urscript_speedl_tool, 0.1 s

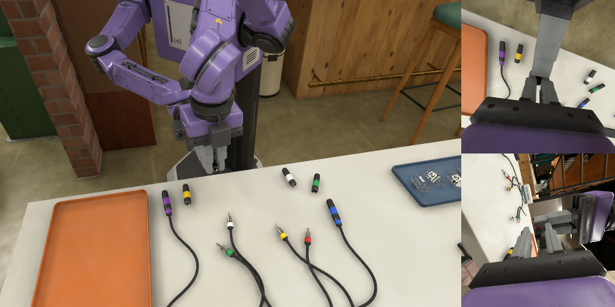R -38 434 470, 36 0 -93, 0 -100 -1, 29. L -26 429 441, 0 100 0, 93 0 37, 13. Camera 524, 1 67 74, 100 -1 0

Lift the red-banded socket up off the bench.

speedl(in_tool([0.000, 0.000, 0.000, 0.00, 0.00, 0.00]), a=5) # right
rq_move(255) # right
speedl(in_tool([0.000, 0.000, 0.000, 0.00, 0.00, 0.00]), a=5) # left
rq_move(254) # left
